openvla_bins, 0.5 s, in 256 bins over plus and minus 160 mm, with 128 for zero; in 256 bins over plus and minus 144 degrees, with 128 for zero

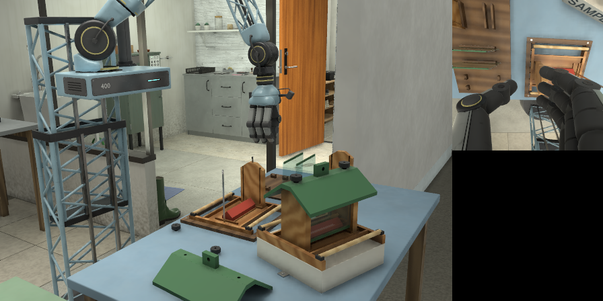R 146 -53 1600, 8 98 18, -57 19 -80, 36, tips 0 -31 175, 30 29 178, 0 29 178, -30 29 178. Base. Camera 609, -3 -97 -25

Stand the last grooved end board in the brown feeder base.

166 128 143 126 132 112 61 128 128 128 128 128 128 128 128 128 128 128 128 128 128 128
